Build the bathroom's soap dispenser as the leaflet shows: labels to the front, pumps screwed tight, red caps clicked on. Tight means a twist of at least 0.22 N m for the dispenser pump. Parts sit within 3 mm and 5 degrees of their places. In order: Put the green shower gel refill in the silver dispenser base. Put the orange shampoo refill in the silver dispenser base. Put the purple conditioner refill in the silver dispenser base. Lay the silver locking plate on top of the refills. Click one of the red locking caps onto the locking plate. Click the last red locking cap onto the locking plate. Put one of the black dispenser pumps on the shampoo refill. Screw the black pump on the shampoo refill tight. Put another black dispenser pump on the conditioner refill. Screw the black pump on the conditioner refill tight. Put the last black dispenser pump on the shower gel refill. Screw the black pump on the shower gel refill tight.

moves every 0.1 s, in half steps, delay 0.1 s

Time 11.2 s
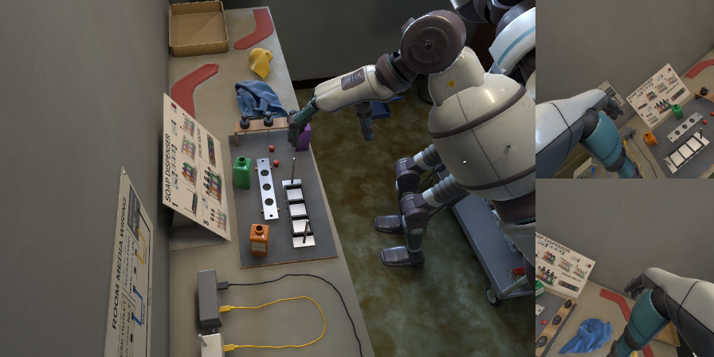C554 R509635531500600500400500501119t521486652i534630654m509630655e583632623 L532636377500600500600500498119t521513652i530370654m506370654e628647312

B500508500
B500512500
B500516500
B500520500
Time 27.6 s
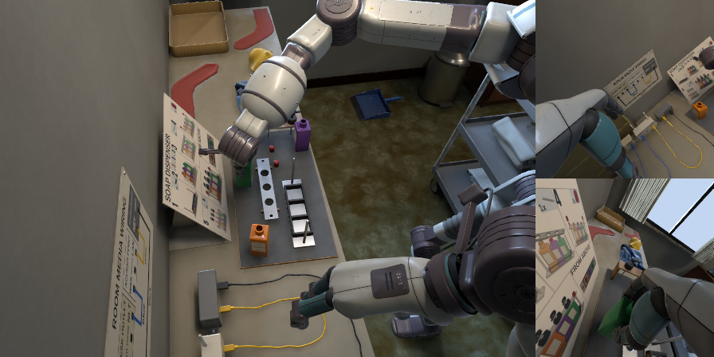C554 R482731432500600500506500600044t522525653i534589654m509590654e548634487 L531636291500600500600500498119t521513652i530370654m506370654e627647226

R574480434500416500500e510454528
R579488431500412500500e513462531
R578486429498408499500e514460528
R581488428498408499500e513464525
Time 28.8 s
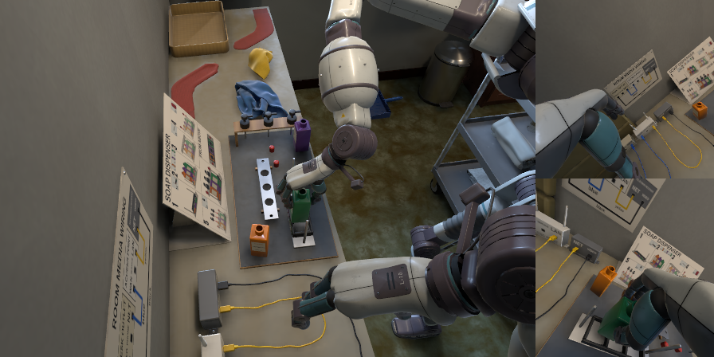C554 R526726393499600501400499490044t522525653i534589654m509590654e554617498 L531636291500600500600500498119t521513652i530370654m506370654e627647226

R499510497498496499500e501510503
R498504499e501504503
hold
hold
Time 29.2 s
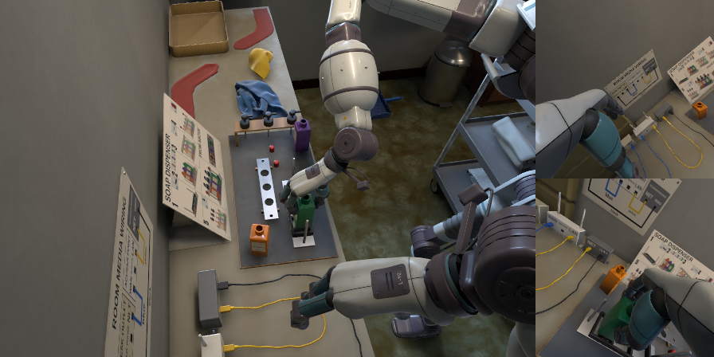C554 R526728393500600500401500486044t522525653i534589654m509590654e554618499 L531636291500600500600500498119t521513652i530370654m506370654e627647226

hold
hold
R498500499
R498502499501500498500
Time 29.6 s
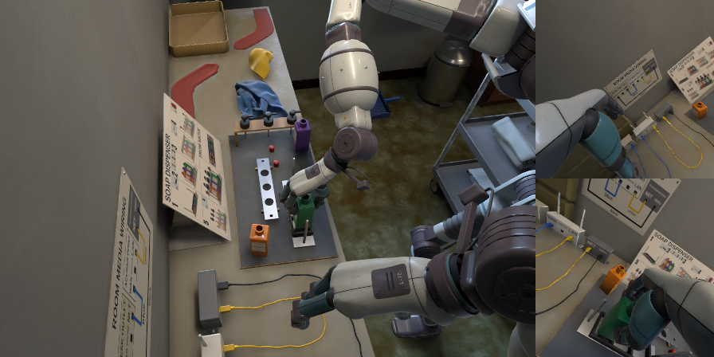C554 R526728393500600500401500487044t522525653i534589654m509590654e554619499 L531636291500600500600500498119t521513652i530370654m506370654e627647226

R499504497503500499500
R499508497
R499516497
R500520500
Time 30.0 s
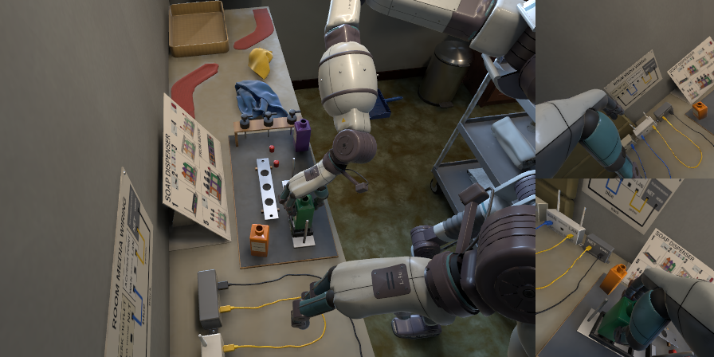C554 R526730392500600501401500487044t522525653i534589654m509590654e553620497 L531636290500600500600500498119t521513652i530370654m506370654e627647226

R500518500
R500514500
R500508500
hold
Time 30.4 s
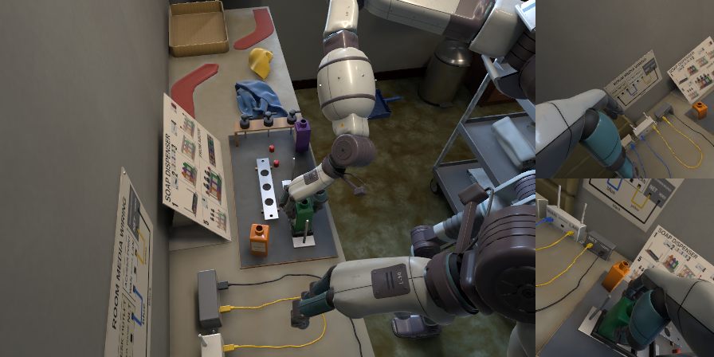C554 R526734392500600501401500487044t522525653i534589654m509590654e552622497 L531636291500600500600500498119t521513652i530370654m506370654e627647226

hold
R500504500e498498495
R500512500e497504492
R500518500e496510494
R500516500
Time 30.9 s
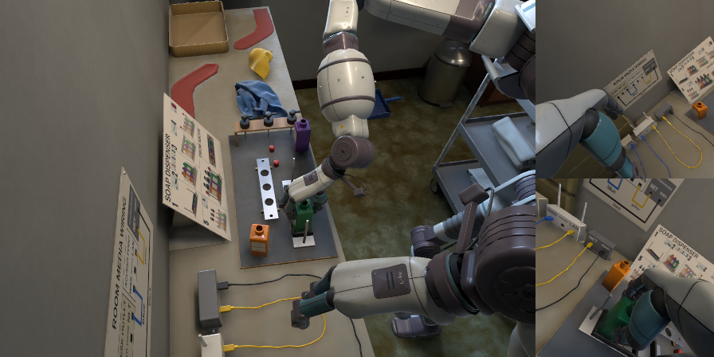C554 R526736392500600501401500487044t522525653i534589654m509590654e552624496 L531636291500600500600500498119t521513652i530370654m506370654e627647226

R502510501
hold
hold
R500500500
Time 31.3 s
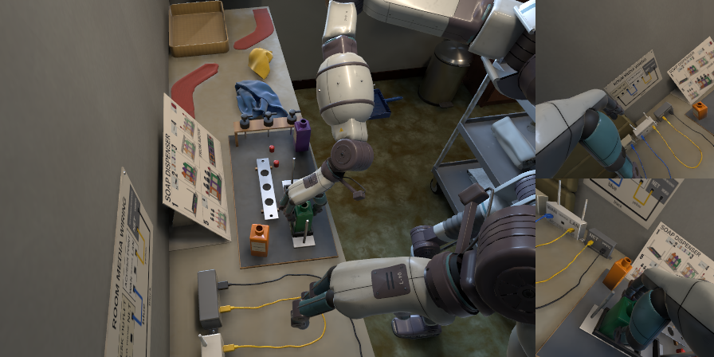C554 R526737392500600501401500487044t522525653i534589654m509590654e552625496 L531636291500600500600500498119t521513652i530370654m506370654e627647226

hold
R500502500t502516497i499492498m500492498
Rt500501500i500500501m500499500
Rt500499500i500501500m500501500
hold
Rt500500499i500501500m500501500
Rt500499500i500501500m500501500
R500500500t500496500i500505500m500505500
Rt500493501i500507500m500508500
Rt500495500m500506500
